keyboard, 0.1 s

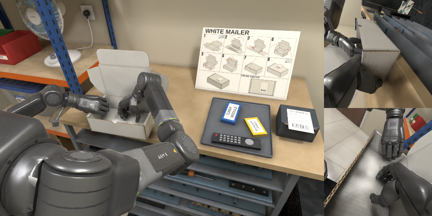R -179 603 699, 0 100 1, -93 0 36, 44, tips 15 17 123, 20 75 125, 4 77 125, -13 78 122, -27 80 109. L -315 597 749, 20 76 62, -95 1 30, 6, tips 13 -37 123, 20 -57 124, 5 -59 124, -12 -58 121, -27 -59 109. Base. Camera 1470, -4 62 78, 100 7 0

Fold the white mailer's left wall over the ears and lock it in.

R> d1 r15 w4 z4 thumb 0 -2 0 index 0 2 0 middle 0 1 1 ring 0 2 0 little 0 2 0 L> d1 r4 w4 x6
